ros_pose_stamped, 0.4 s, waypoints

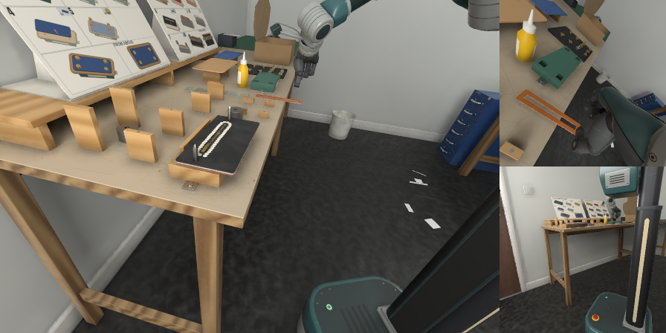R 204 -575 857, -2 -3 -100, -36 -93 4, 22, tips 16 21 106, 17 73 107, 6 44 75, -10 40 66, -21 39 60. Base. Camera 533 197 1075, -20 -80 -57, -98 19 8
pose: {position: {x: 0.2044, y: -0.5755, z: 0.8570}, orientation: {x: 0.983, y: -0.182, z: -0.005, w: 0.018}}
gripper: {position: 0.0221}
thumb: {thumb_x: 0.0162, thumb_y: 0.0211, thumb_z: 0.1063}
index: {index_x: 0.0167, index_y: 0.0725, index_z: 0.1074}
middle: {middle_x: 0.0060, middle_y: 0.0437, middle_z: 0.0745}
ring: {ring_x: -0.0098, ring_y: 0.0402, ring_z: 0.0660}
little: {little_x: -0.0214, little_y: 0.0389, little_z: 0.0598}
base: {forward: 0.0000, left: 0.0000, turn_left: 0.000}

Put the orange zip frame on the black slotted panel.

pose: {position: {x: 0.2482, y: -0.5941, z: 0.8169}, orientation: {x: 0.982, y: -0.189, z: -0.005, w: 0.013}}
gripper: {position: 0.0210}
thumb: {thumb_x: 0.0162, thumb_y: 0.0210, thumb_z: 0.1063}
index: {index_x: 0.0167, index_y: 0.0726, index_z: 0.1071}
middle: {middle_x: 0.0060, middle_y: 0.0437, middle_z: 0.0746}
ring: {ring_x: -0.0099, ring_y: 0.0402, ring_z: 0.0666}
little: {little_x: -0.0212, little_y: 0.0389, little_z: 0.0598}
